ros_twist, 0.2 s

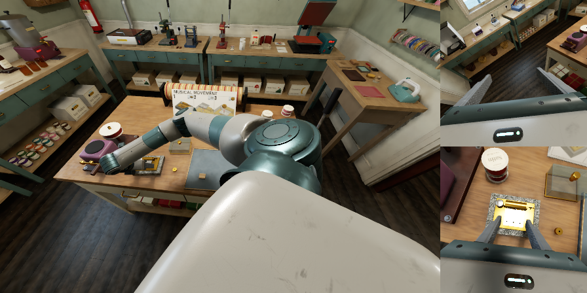R 679 -221 52, 26 -42 -87, -85 -53 0, 68. L 413 507 556, 81 4 -59, -7 -99 -16, 128. Base. Head -59 51. Camera 94 -63 769, 32 -54 -78, -86 -51 0

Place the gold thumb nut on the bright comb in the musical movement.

right_twist: {linear: {x: 0.002, y: 0.002, z: 0.032}, angular: {x: 0.00, y: 0.00, z: 0.00}}
right_gripper: {position: 0.068}
left_twist: {linear: {x: 0.000, y: 0.000, z: 0.000}, angular: {x: 0.00, y: 0.00, z: 0.00}}
left_gripper: {position: 0.128}
cmd_vel: {linear: {x: 0.000, y: 0.000}, angular: {z: 0.00}}
head: {pan: 0.00, tilt: 0.00}
